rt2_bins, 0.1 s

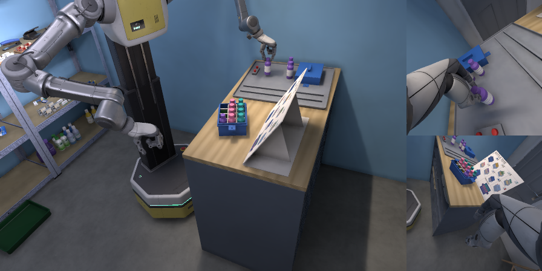R 551 -325 982, 0 0 -100, 34 94 0, 31, tips 13 18 134, 16 83 135, 7 47 80, -11 44 71. L 347 638 936, 0 0 -100, -84 -54 0, 7, tips 16 -33 134, 17 -66 135, 7 -48 77, -11 -44 68. Base. Camera 1369 -678 1700, -63 47 -62, 66 75 -11

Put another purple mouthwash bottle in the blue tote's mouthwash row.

0 128 128 128 128 128 128 179 128 128 128 128 128 128 128 128 128 128 128 128 137 117 137 128 128 123 255 128 128 128 128 128 128 128 128 127 128 128 128 128 128 128
